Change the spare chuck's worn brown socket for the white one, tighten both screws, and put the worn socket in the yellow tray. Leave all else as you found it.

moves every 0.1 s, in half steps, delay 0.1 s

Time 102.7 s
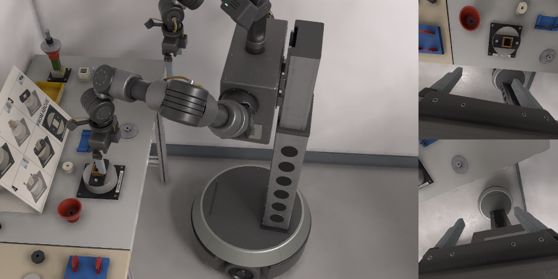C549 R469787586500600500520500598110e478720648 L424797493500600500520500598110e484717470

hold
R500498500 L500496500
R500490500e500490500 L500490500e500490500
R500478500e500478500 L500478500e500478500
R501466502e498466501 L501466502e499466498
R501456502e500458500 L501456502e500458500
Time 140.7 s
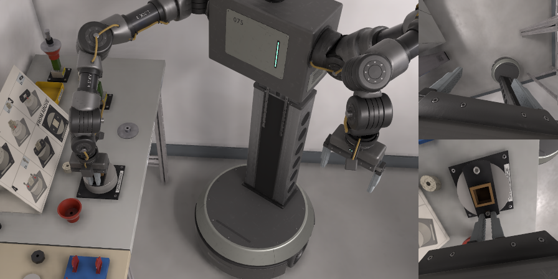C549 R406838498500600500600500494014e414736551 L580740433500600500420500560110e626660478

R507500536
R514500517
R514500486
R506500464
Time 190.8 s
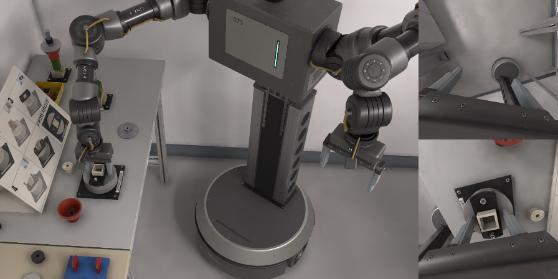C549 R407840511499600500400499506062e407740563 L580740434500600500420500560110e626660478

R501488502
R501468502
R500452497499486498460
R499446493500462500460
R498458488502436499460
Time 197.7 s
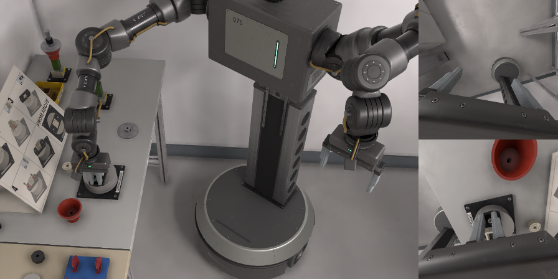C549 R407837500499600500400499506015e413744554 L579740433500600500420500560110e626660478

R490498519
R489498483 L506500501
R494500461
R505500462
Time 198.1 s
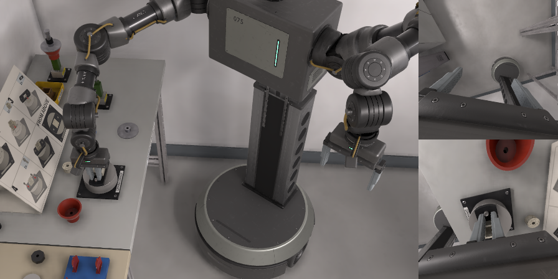C549 R406837502500600501400500505013e411744558 L580740434499600500420500560110e626660478

R514502486
R515500518
R509500539
R499500540 L501498504
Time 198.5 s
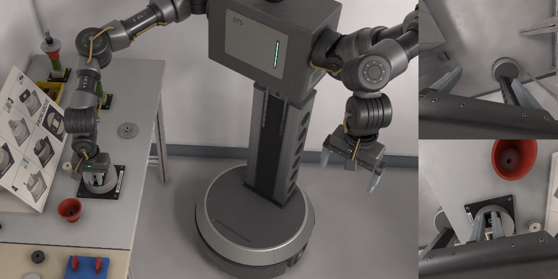C549 R407837500499600500400499506015e413744554 L579740433500600500420500560110e626660478

R490498519
R489498483
R494500461
R505500462
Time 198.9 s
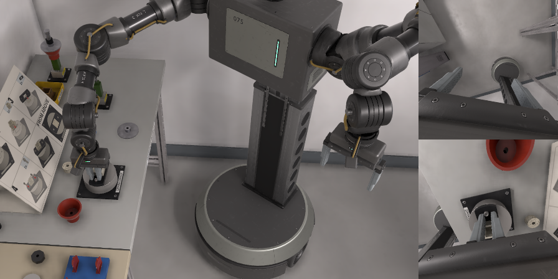C549 R406837502500600500400500505013e411744558 L580740434500600500420500560110e626660478

R514500486
R515500518
R509500539
R499500537
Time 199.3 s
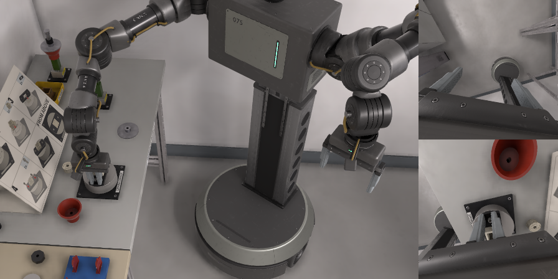C549 R407837499499600500400499506015e413744555 L579740433500600500420500560110e626660478

R490500519
R488498486
R492500462
R505500465
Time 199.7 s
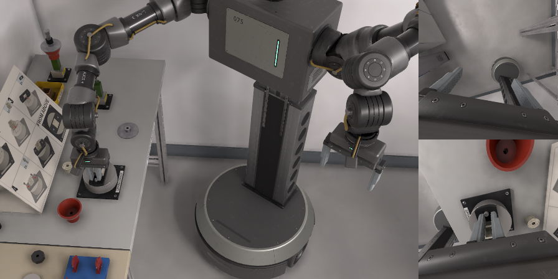C549 R406837502500600500400500505014e411745558 L580740434500600500420500560110e626660478

R514500483
R517500517
R509500539e474494537
R499500540
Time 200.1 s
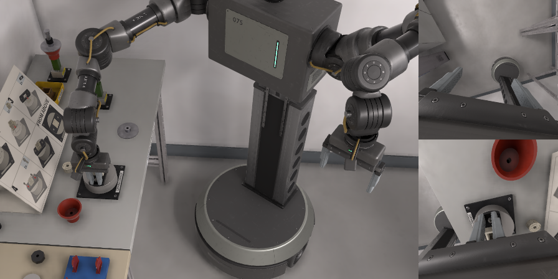C549 R407837500499600500400499506015e413745554 L579740433500600500420500560110e626660478

R490500519
R489498483
R494500461
R505500462
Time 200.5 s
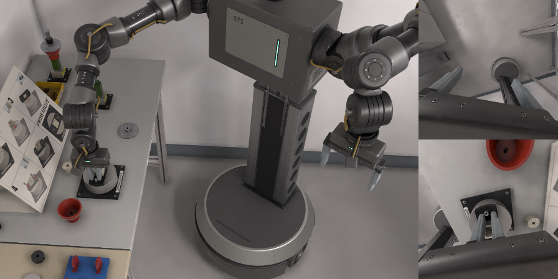C549 R406837502500600500400500505013e411744558 L580740434499600500420500560110e626660478

R514502486
R515500518
R509500539
R499500540
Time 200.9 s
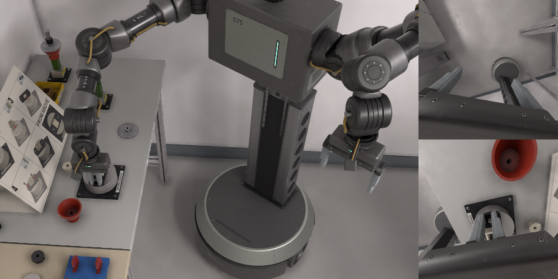C549 R407837499499600500400499506014e413744554 L579740433500600500420500560110e626660478

R491498520
R487498487
R493500464
R505500462
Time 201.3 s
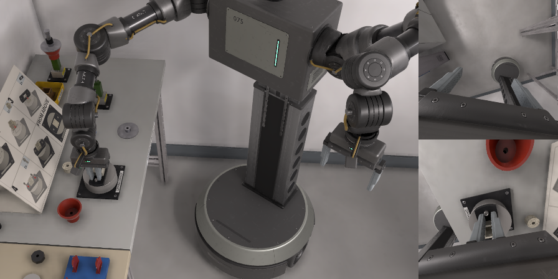C549 R406837502500600500400500505014e411744558 L580740434500600500420500560110e626660478

R514502483
R515500518
R509500539
R499500540
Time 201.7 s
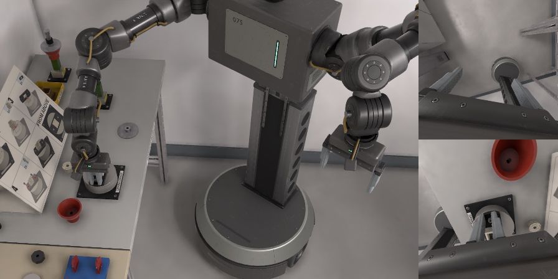C549 R407837500499600500400499506014e413744555 L579740433500600500420500560110e626660478

R490498519
R489498483
R494500461
R505502459
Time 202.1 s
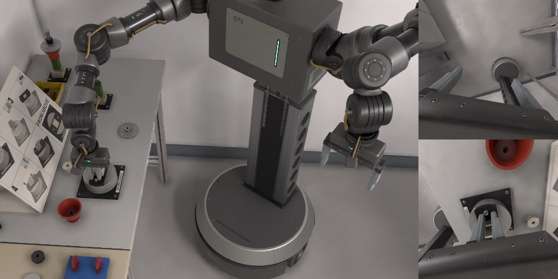C549 R406837502500600501400500505013e411745558 L580740434499600500420500560110e626660478

R514502483
R515500518
R509498539
R500498541e476492533
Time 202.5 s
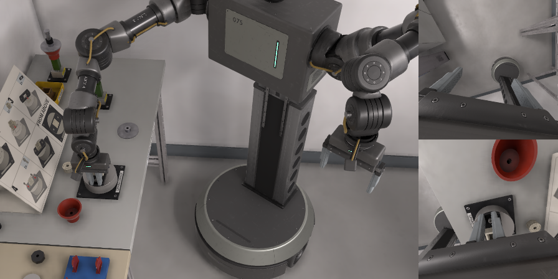C549 R407837500499600500400499506014e413745554 L579740433500600500420500560110e626660478

R489498522
R487498485
R492500462
R505500462
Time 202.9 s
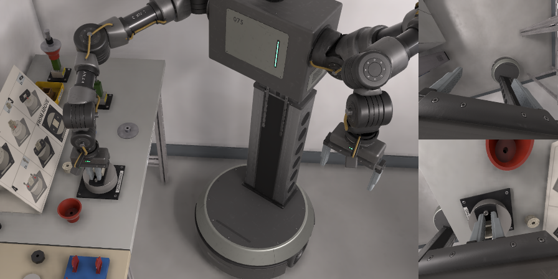C549 R406837502500600500400500505014e411744558 L580740434500600500420500560110e626660478

R514500483
R516500516
R511500538
R504500530
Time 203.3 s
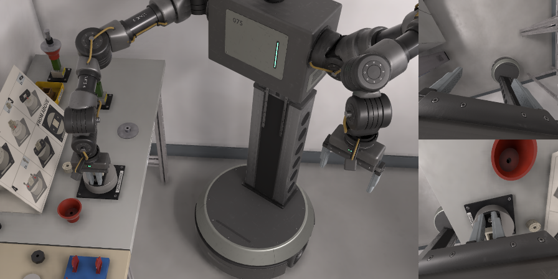C549 R407837500499600500400499506014e413744554 L579740433500600500420500560110e626660478

R501498507
R500498487
R500500487
hold
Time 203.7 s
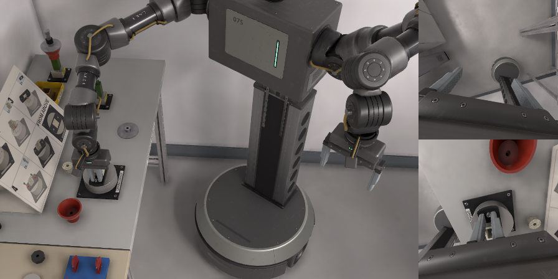C549 R407837501500600500400500506013e411744557 L580740434500600500420500560110e626660478

R498502501
hold
hold
hold
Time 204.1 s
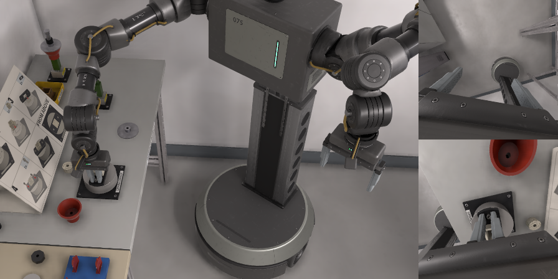C549 R407837501500600500400500506013e412744556 L580740434500600500420500560110e626660478

R504500489
R509500482
R510500502
R509500524
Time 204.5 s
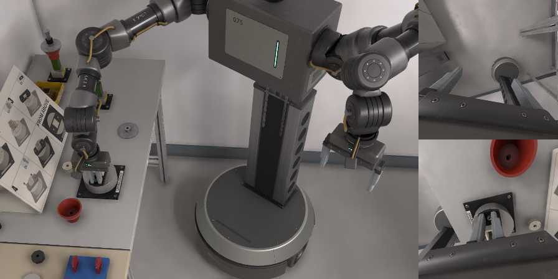C549 R407837500500600501400499506014e413745555 L579740434500600500420500560110e626660478

R499500530 L503500500
R489500515
R488500486
R493500464
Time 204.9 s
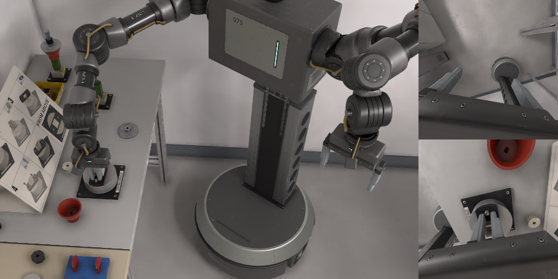C549 R406837503500600500400500506013e410745559 L580740434500600500420500560110e626660478

R505500465 L497500497
R513500484
R517500517
R509498539
